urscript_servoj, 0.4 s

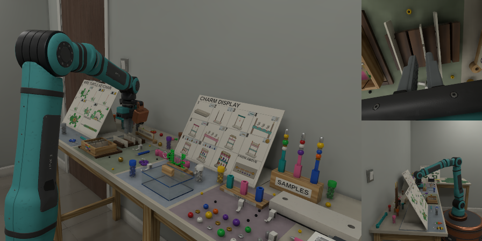R joints -27 6 103 0 71 119, 633 294 869, 0 0 -100, 100 -3 0, 14. Base. Camera -167 -714 1233, 74 63 -23, 65 -76 5
servoj([-0.4733, 0.1025, 1.7911, 0.0030, 1.2455, 2.0698])
rq_move(222)
set_base([0.000, 0.000, 0.0000])

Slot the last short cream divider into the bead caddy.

servoj([-0.4716, 0.1107, 1.7867, -0.0069, 1.2406, 2.1255])
